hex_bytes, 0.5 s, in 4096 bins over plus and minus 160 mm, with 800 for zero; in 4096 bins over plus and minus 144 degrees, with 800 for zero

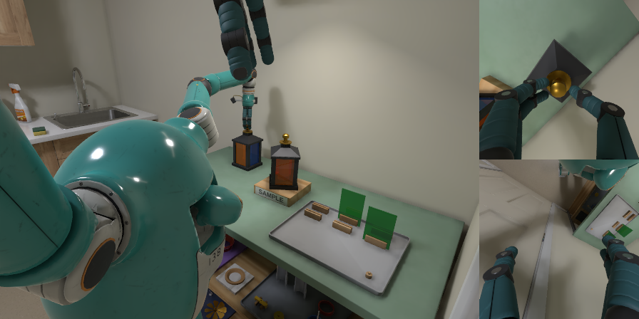R 12 10 305, 24 97 -4, 16 0 99, 126, tips 0 -75 146, 12 74 147, -12 74 147. L 39 348 1286, -1 100 0, 14 0 99, 31, tips 0 24 145, 12 -23 146, -12 -24 147. Base. Camera 561, 0 38 92, 100 0 0

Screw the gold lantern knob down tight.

8008008008008008000008008008008008008008008008008137FE7FF7FC7FC4C0C10800800800800800800800800800800800800
